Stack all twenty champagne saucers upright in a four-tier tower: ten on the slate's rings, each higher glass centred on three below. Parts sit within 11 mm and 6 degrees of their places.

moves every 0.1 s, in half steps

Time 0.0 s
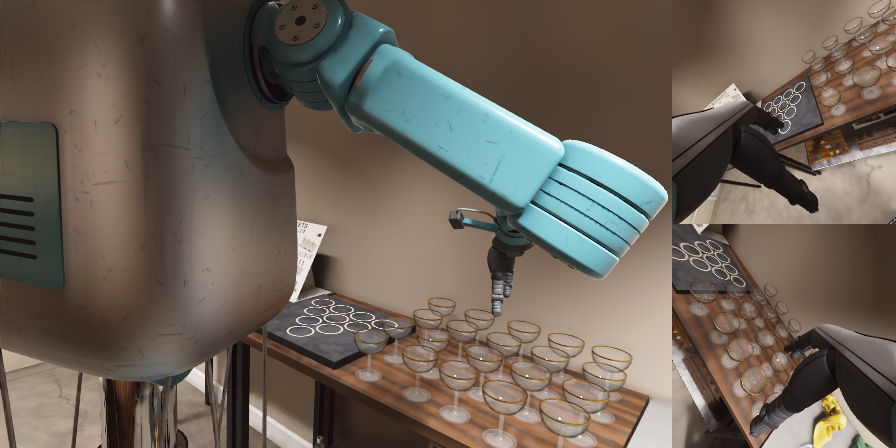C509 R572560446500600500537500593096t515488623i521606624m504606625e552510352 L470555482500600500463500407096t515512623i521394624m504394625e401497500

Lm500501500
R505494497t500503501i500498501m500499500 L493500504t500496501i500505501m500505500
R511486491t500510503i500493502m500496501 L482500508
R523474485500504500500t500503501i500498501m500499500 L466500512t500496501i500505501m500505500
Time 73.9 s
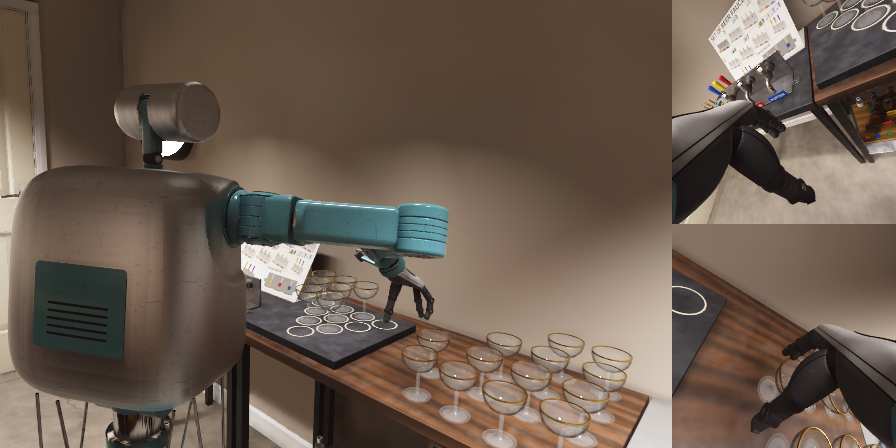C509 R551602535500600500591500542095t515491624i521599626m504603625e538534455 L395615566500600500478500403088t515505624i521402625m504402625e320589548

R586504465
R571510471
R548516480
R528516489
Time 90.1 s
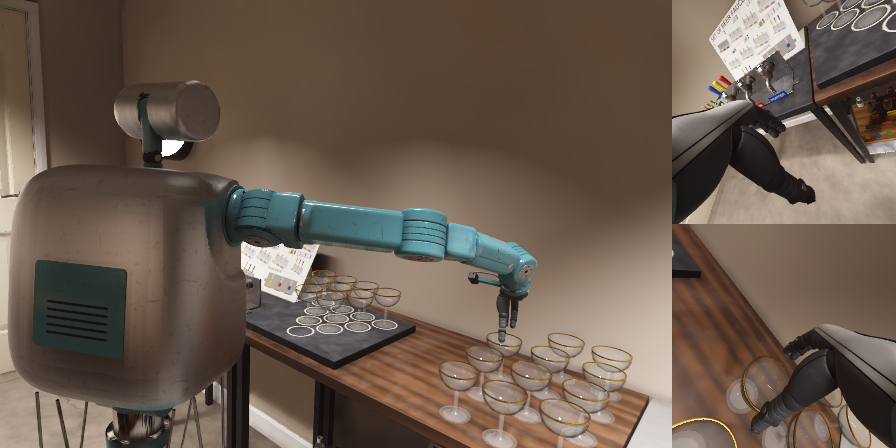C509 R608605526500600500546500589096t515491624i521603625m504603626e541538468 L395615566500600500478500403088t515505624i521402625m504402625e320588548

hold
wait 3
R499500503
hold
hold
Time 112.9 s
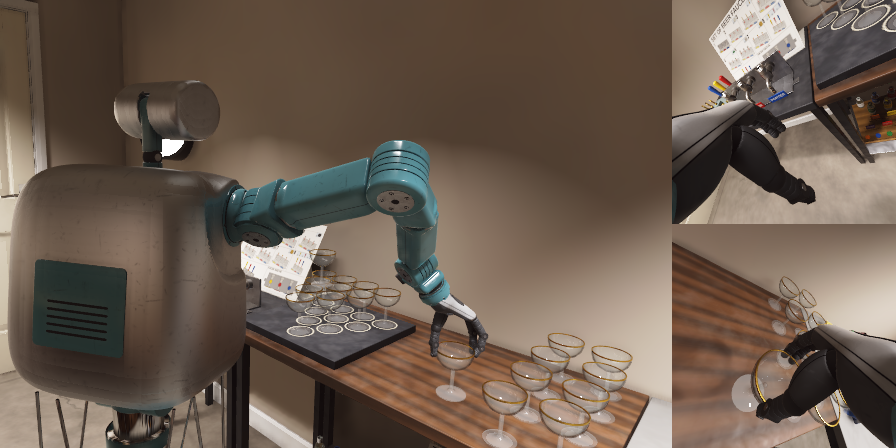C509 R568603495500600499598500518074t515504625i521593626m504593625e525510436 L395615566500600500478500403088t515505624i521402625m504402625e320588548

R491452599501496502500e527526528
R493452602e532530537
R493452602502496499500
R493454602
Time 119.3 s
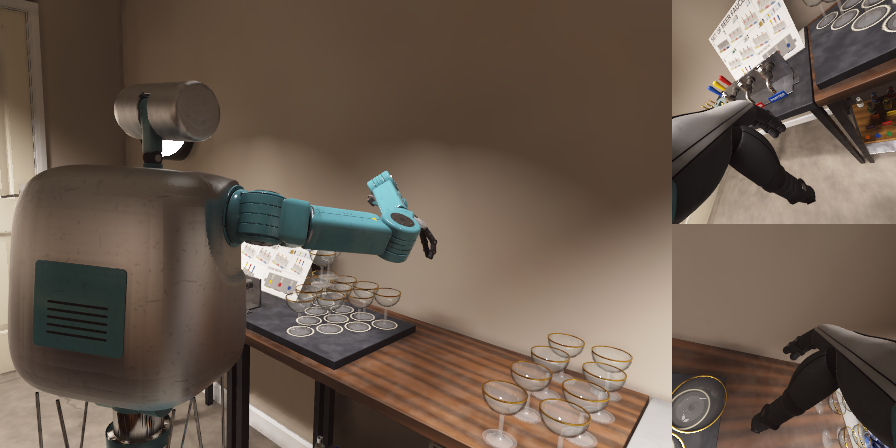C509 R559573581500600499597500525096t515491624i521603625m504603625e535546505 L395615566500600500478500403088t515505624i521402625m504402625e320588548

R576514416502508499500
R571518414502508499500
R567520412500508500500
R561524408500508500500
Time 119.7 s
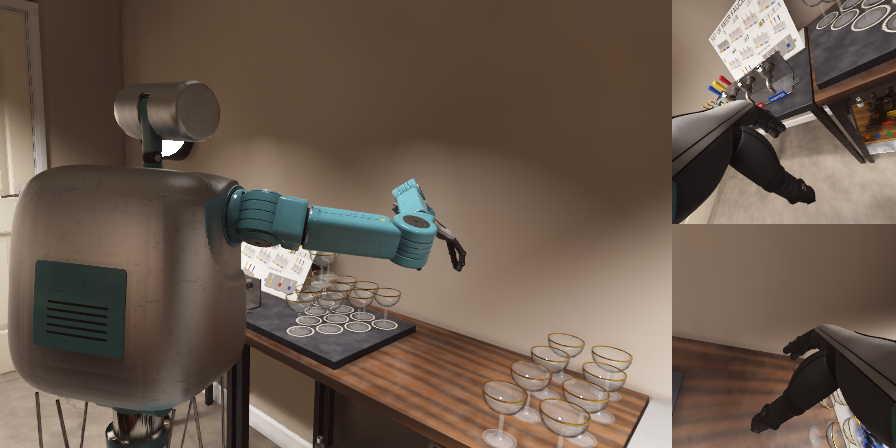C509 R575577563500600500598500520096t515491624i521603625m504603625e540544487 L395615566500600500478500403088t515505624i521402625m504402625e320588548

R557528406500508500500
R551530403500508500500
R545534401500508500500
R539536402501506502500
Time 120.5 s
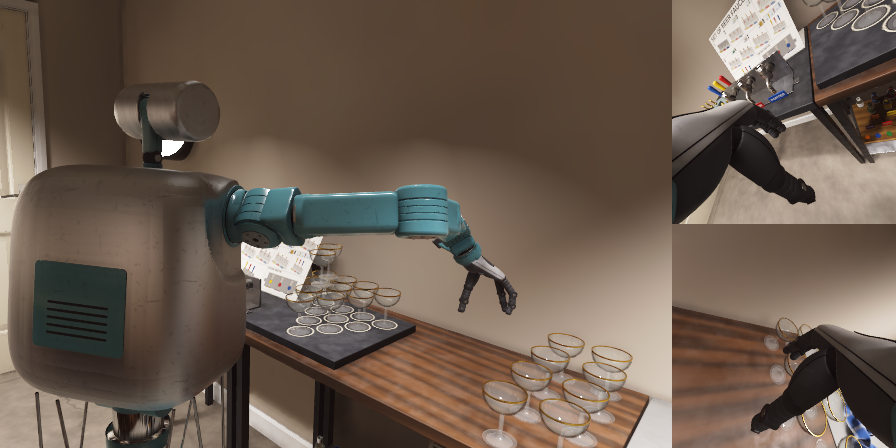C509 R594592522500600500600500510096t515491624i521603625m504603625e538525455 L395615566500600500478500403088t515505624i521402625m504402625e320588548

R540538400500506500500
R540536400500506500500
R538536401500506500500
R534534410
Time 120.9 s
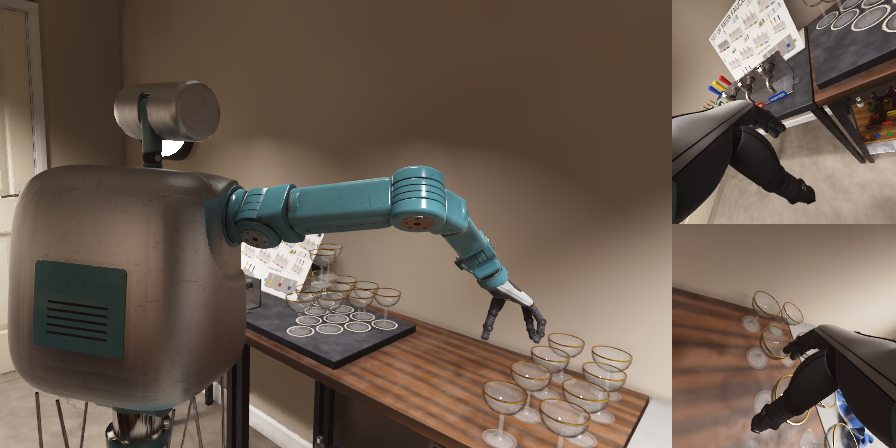C509 R603600500500600500600500506096t515491624i521603625m504603625e535519449 L395615566500600500478500403088t515505624i521402625m504402625e320588548

R529530422500502500500
R522522442
R515514462499502498500
R507508480
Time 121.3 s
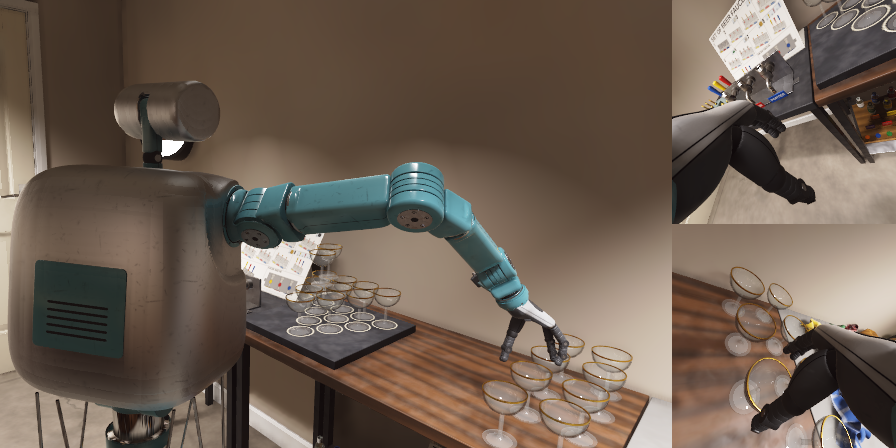C509 R608605487500600500600500504096t515491624i521603625m504603625e534518448 L395615566500600500478500403088t515505624i521402625m504402625e320588548

hold
hold
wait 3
R499500503
hold
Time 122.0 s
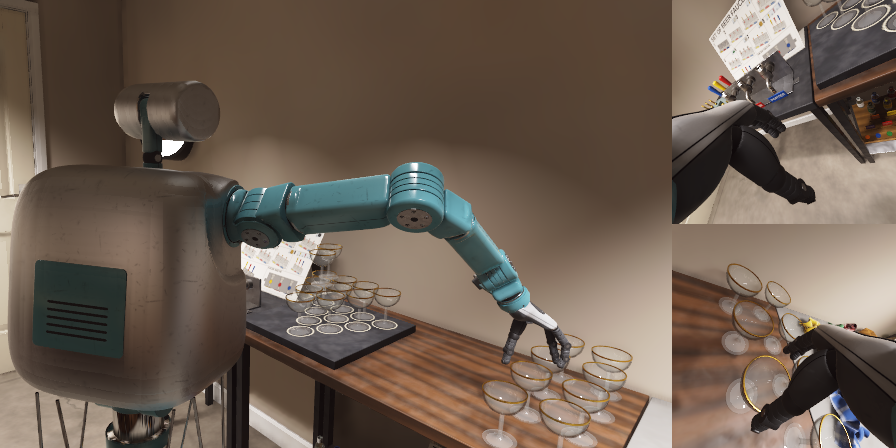C509 R608605486500600500600500504096t515491624i521603625m504603625e534518448 L395615566500600500478500403088t515505624i521402625m504402625e320588548

hold
hold
R501512502t500501500i500499500m500499500
R499522503499500503500t500504501i500498500m500497500
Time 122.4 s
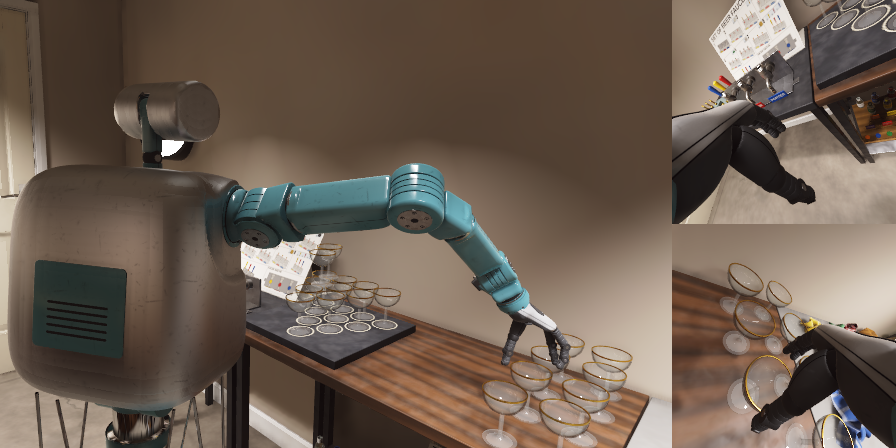C509 R608607487500600500600500504096t515492624i521602625m504603625e534519448 L395615566500600500478500403088t515505624i521402625m504402625e320588548

R499528503t500505501m500499500
R500528500t500512502i500495501m500497500
R500520500t500505500i500495500m500495500
R500510500t500507500i500491500m500490500
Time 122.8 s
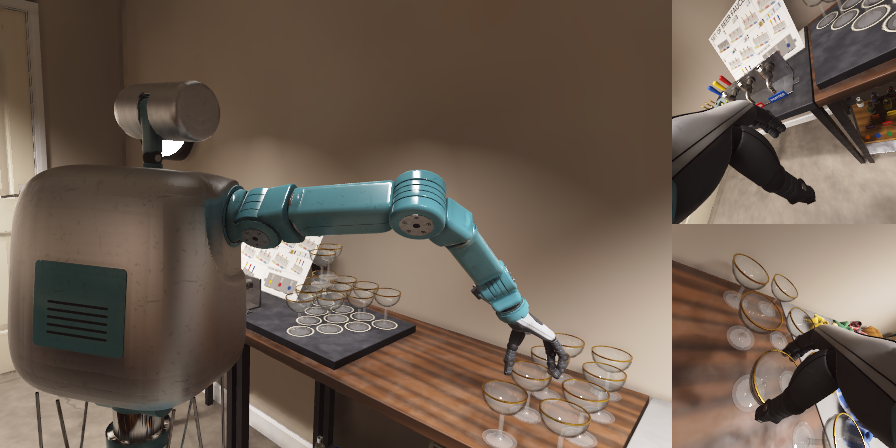C509 R608612487499600500600501504082t515500625i521596626m504598625e536522450 L395615566500600500478500403088t515505624i521402625m504402625e320588548

Rt500499500i500499500m500499500
R500502500t501509501i500496501m500499500
Rt501520501i499489502m500497500
Rt501524500i499485502m500494500
Rt501523499i499483501m500491500
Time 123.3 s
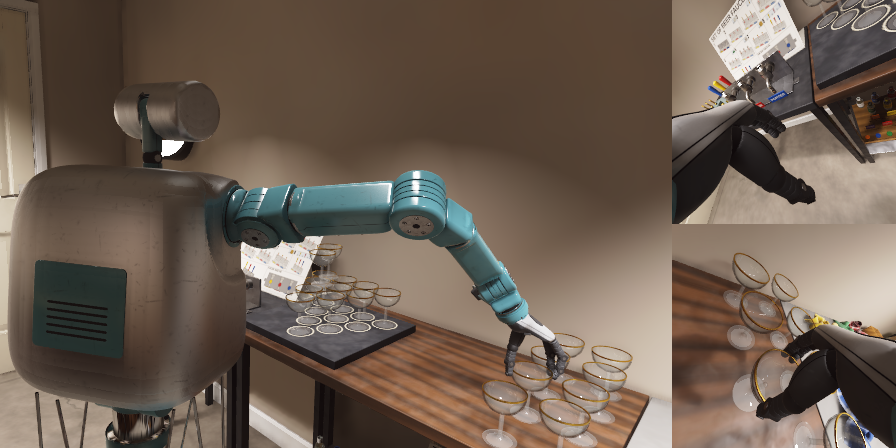C509 R608612487499600500600501504075t515504625i521594626m504594626e536522451 L395615566500600500478500403088t515505624i521402625m504402625e320588548

Rt501523499i500482501
hold
Rm500493500
R497496504
R493488508
R487476521501498497500
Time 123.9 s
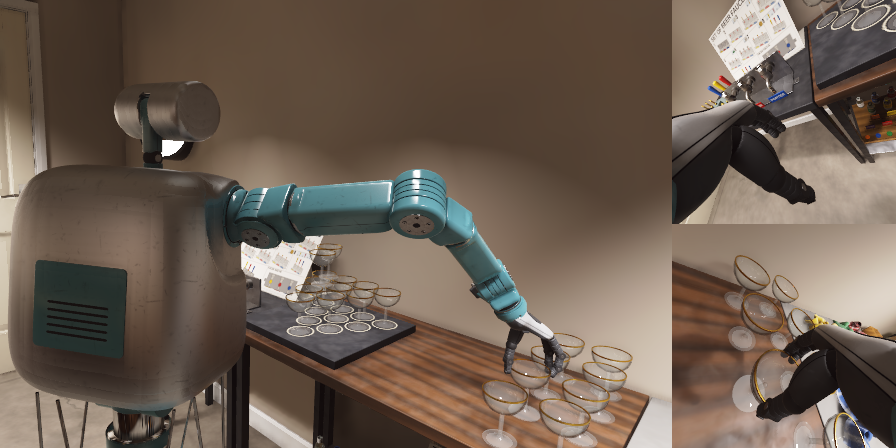C509 R607610488499600500600501504075t515504625i521593626m504594626e536521450 L395615566500600500478500403088t515505624i521402625m504402625e320588548

R475468537501496497500
R464464555500492500500
R453462572501486502500
R447460581500484500500
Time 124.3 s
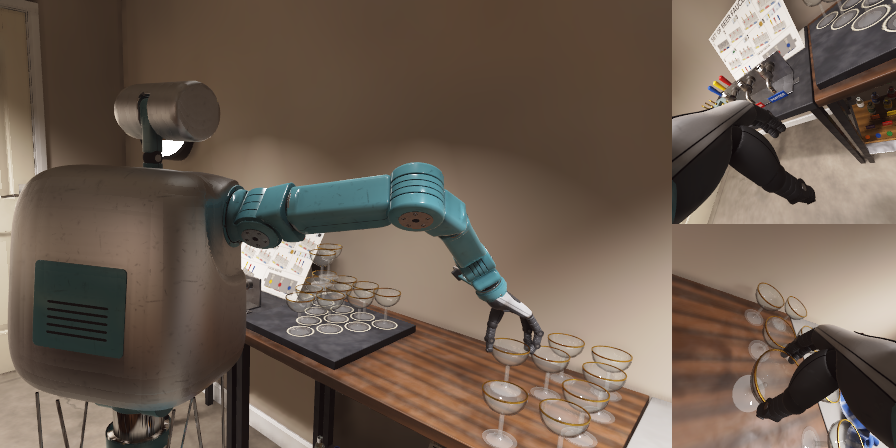C509 R599603501500600500599500512075t515504625i521593626m504594626e534518449 L395615566500600500478500403088t515505624i521402625m504402625e320588548

R444462584500482500500
R442464588500478500500
R443468590501476502500e508516509
R442468588499476503500
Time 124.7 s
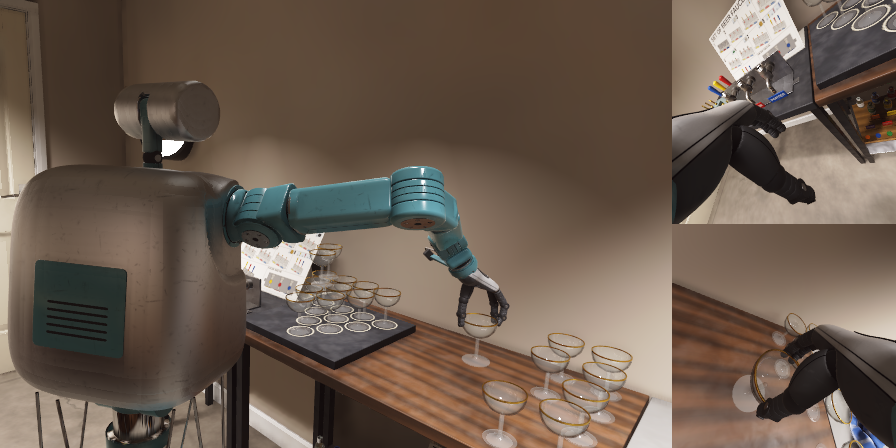C509 R586595520500600500596500527075t515504625i521593626m504594626e535519450 L395615566500600500478500403088t515505624i521402625m504402625e320588548

R442466588501474502500
R442466588500474500500
R443466590500474500500
R443468590500472500500
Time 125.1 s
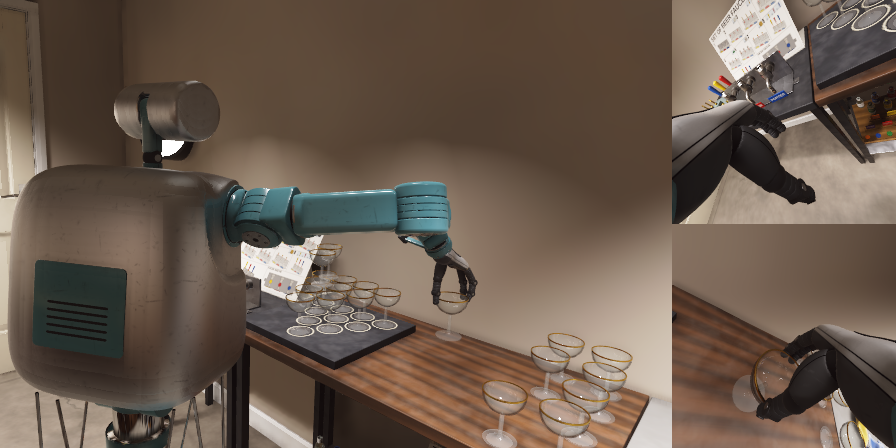C509 R574588538500600500589500545075t515504625i521593626m504594626e538524455 L395615566500600500478500403088t515505624i521402625m504402625e320588548

R442468588500470500500
R442466588501470502500
R442466588501472502500
R442468588500472500500
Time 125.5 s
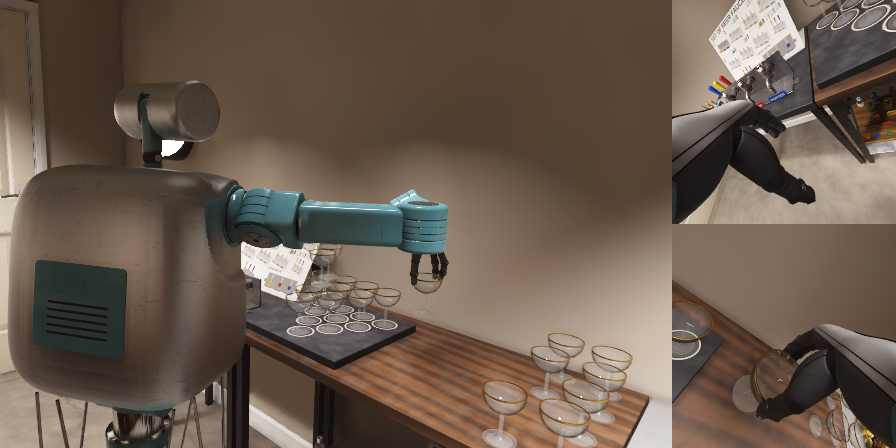C509 R561581557500600500577500563075t515504625i521593626m504594626e541533466 L395615566500600500478500403088t515505624i521402625m504402625e320588548

R443468590500472500500
R442468588500472500500
R439470587502474499500e494536584
R437474588502474499500e489526587
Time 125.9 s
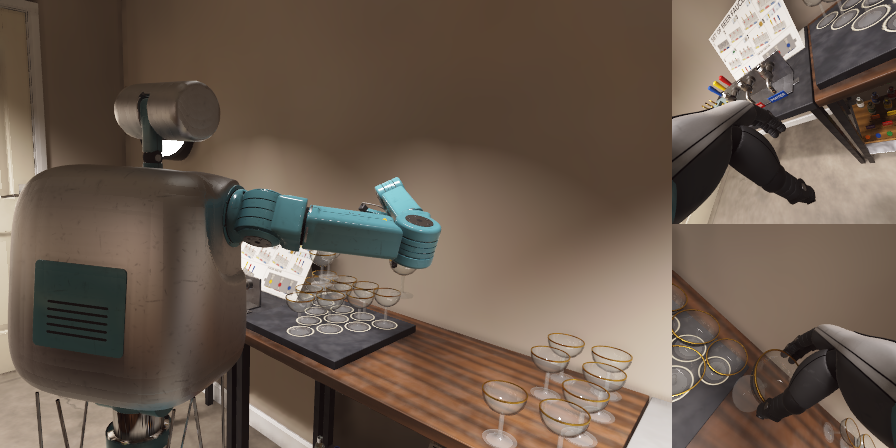C509 R548575576500600500563500578075t515504625i521593626m504594626e541543483 L395615566500600500478500403088t515505624i521402625m504402625e320588548

R434480587500474500500
R429486586500476500500
R428492584500478500500
R426500581502480499500
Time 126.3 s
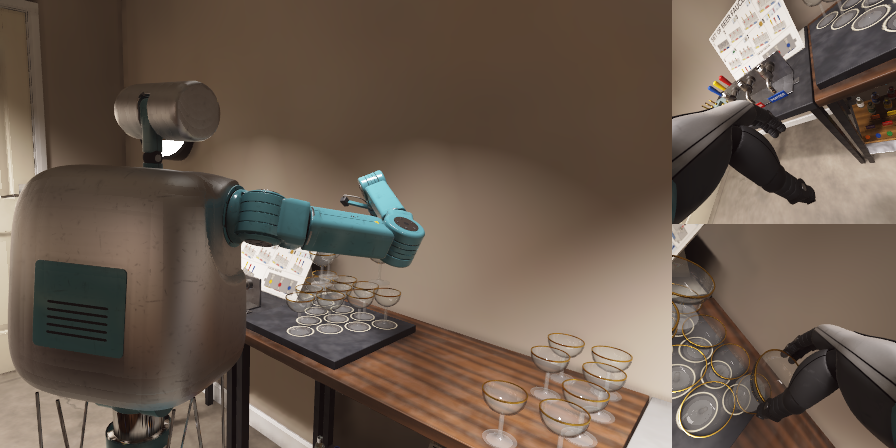C509 R533572594500600499548501587075t515504625i521593626m504594626e536548503 L395615566500600500478500403088t515505624i521402625m504402625e320588548

R424508577502482499500
R428512568502486499500
R437514556500488500500
R452512541501492502500
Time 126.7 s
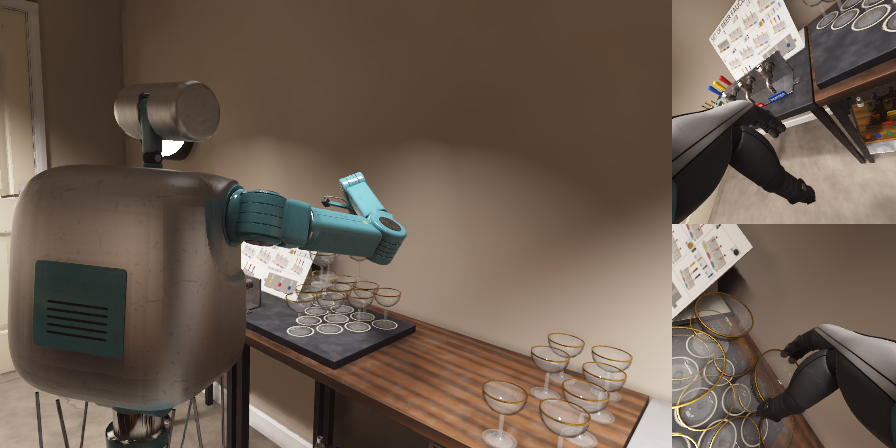C509 R519575607500600499539501592075t515504625i521593626m504594626e528550517 L395615566500600500478500403088t515505624i521402625m504402625e320588548

R467510528
R481508515
hold
hold
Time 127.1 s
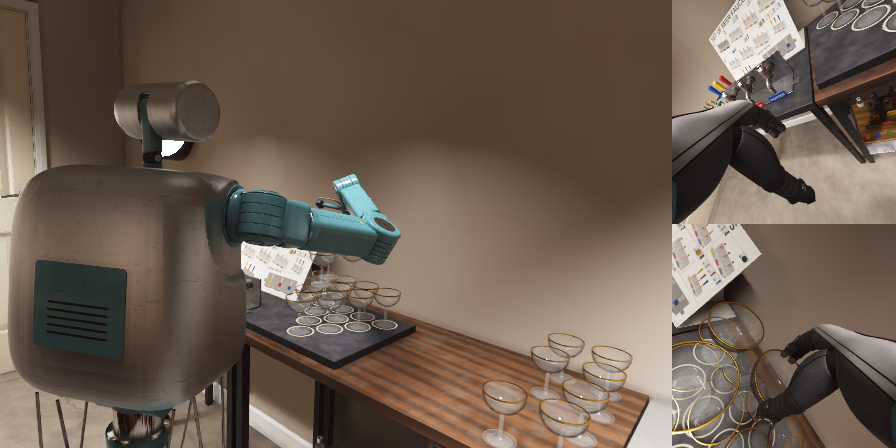C509 R515576610500600500539500592075t515504625i521593626m504594626e525551521 L395615566500600500478500403088t515505624i521402625m504402625e320588548

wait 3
Rt502524499i499484501
hold
hold
R495506503
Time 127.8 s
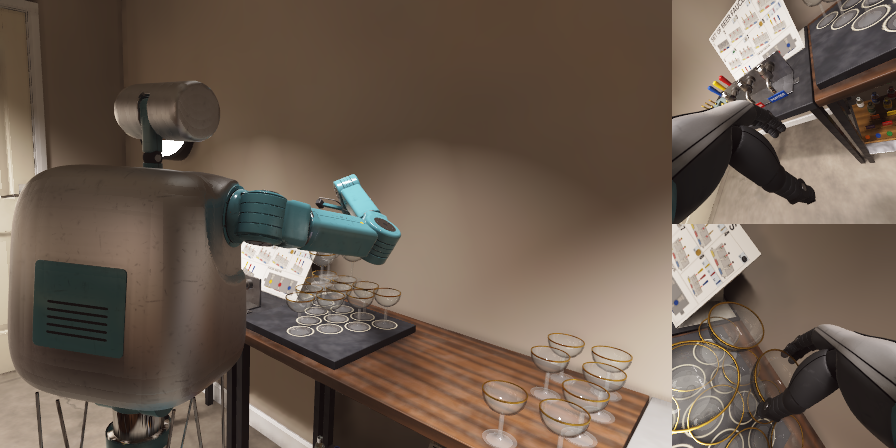C509 R515576610500600500539500592075t515504625i521594626m504594626e525551521 L395615566500600500478500403088t515505624i521402625m504402625e320588548

R491512508
R489514509
R492512507t501518500i499488501m500495500e497498504
R497510502t500506500i500496500m500498500
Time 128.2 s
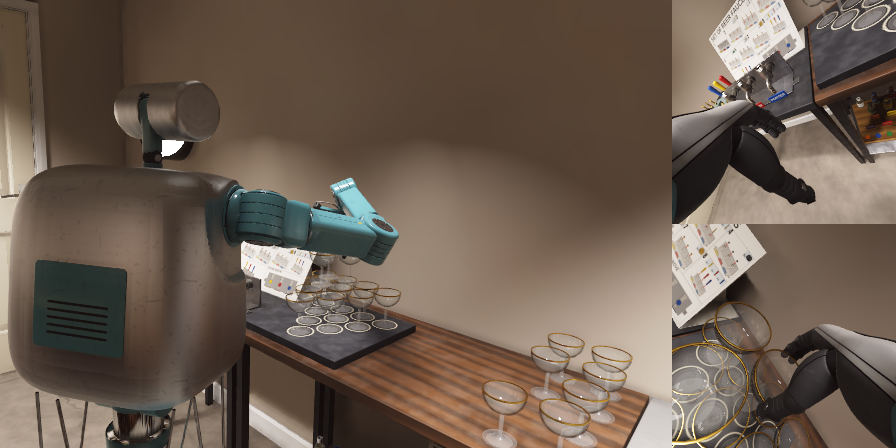C509 R513579612500600500539500592075t515504625i521594626m504594626e524552522 L395615566500600500478500403088t515505624i521402625m504402625e320588548

Rt500499500i500501500m500501500
Rt500499500i500501500m500501500
Rt500499500i500502500m500502500
Rt500499501i500501501m500503500
Rt500494500i500502501m500507500
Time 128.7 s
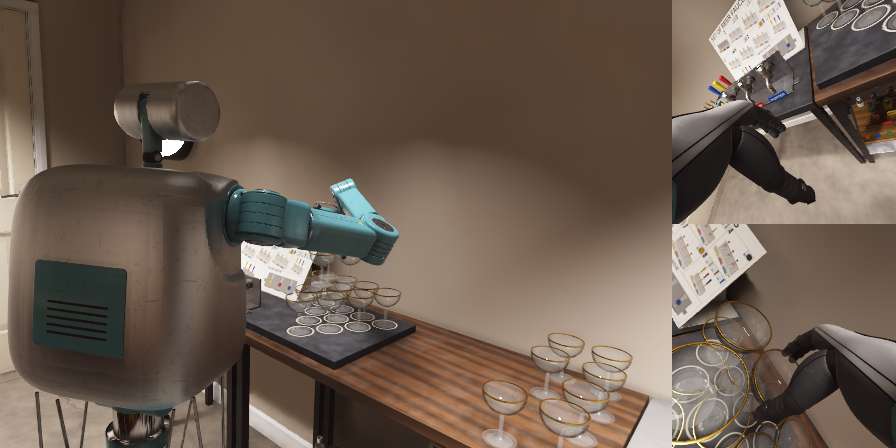C509 R513580612500600500539500592082t515501625i521598626m504597626e524552522 L395615566500600500478500403088t515505624i521402625m504402625e320588548

Rt500491499i500506499
Ri500506498m500504500
Rt500496499i500507498
R500498500t500498499i500503499
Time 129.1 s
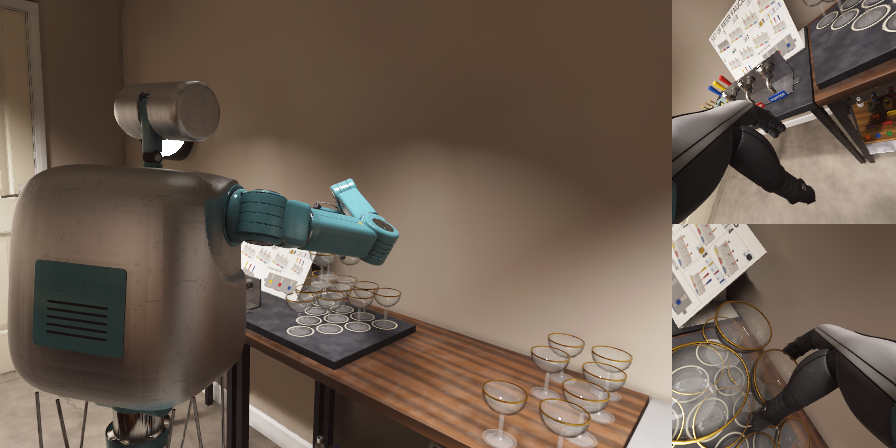C509 R513580612500600500539500592096t515492624i521603625m504603626e524552522 L395615566500600500478500403088t515505624i521402625m504402625e320588548

R500486500i500501500
R500472500t500499500
R500462500500502500500t500499500
R503462496
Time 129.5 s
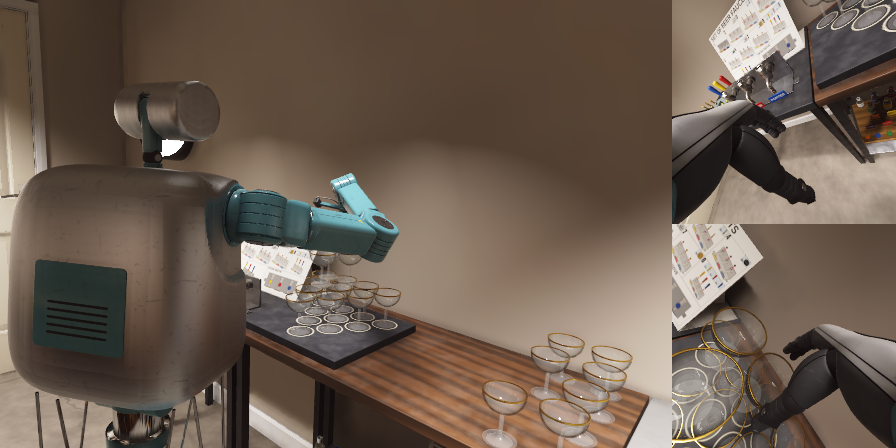C509 R513575612500600500539500592096t515491624i521603625m504603626e524550523 L395615566500600500478500403088t515505624i521402625m504402625e320588548

R510474481500504500500
R518486462500504500500i500501500
R528498440500506500500
R538506421500510500500
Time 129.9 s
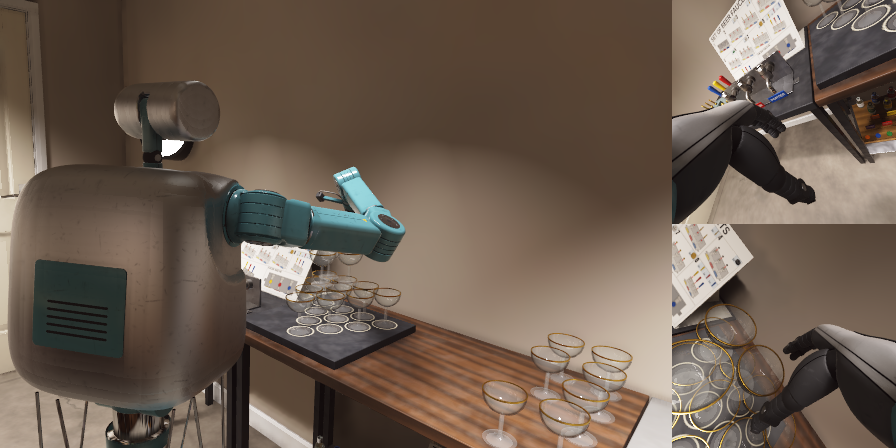C509 R517571604500600500542500591096t515491624i521603625m504603626e529549517 L395615566500600500478500403088t515505624i521402625m504402625e320588548

R545514408500512500500
R546518403498514501500
R546522403498516501500
R546524403498516501500
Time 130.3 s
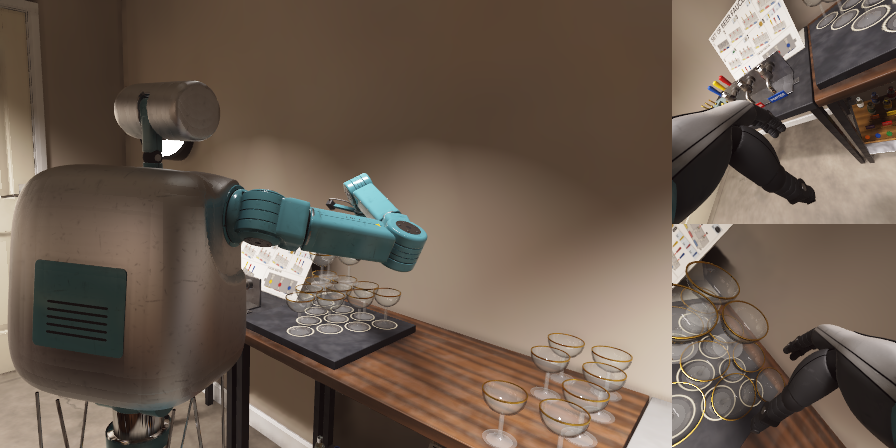C509 R527575584500600501551499586096t515491624i521603625m504603626e538549497 L395615566500600500478500403088t515505624i521402625m504402625e320588548

R546524403498516501500
R546524403498518501500
R547524405500518500500
R546524406500518500500
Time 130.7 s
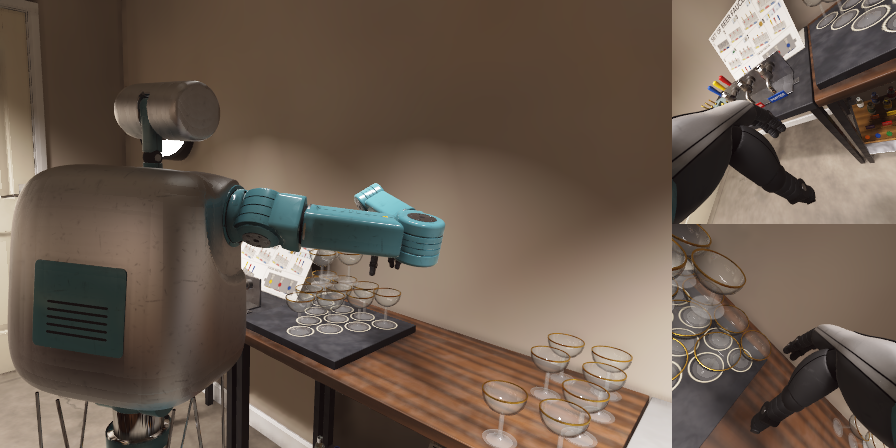C509 R537580564500600501562499579096t515491624i521603625m504603626e541539473 L395615566500600500478500403088t515505624i521402625m504402625e320588548

R545522404498520501500
R546524403498520501500e477424414
R546524403498520501500
R547524405500520500500
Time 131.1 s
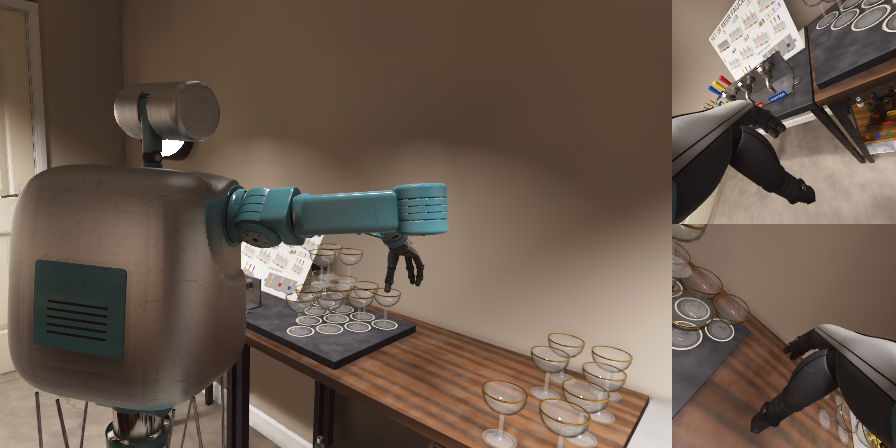C509 R547585543500600500573500569096t515491624i521603625m504603626e537522454 L395615566500600500478500403088t515505624i521402625m504402625e320588548

R546524403500520500500
R546524403500520500500
R546524403498520501500
R547524405498518501500
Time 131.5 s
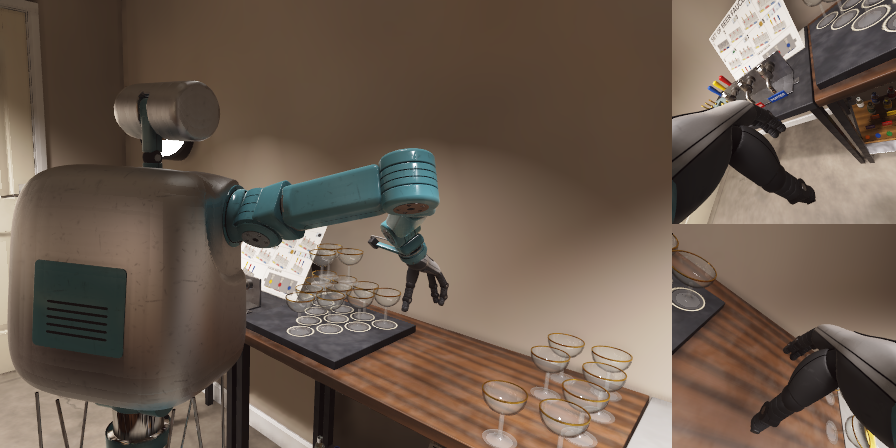C509 R557590522500600500582500557096t515491624i521603625m504603626e529511442 L395615566500600500478500403088t515505624i521402625m504402625e320588548

R547524405499518498500
R546524403499518498500
R546524403500518500500
R547524405500518500500
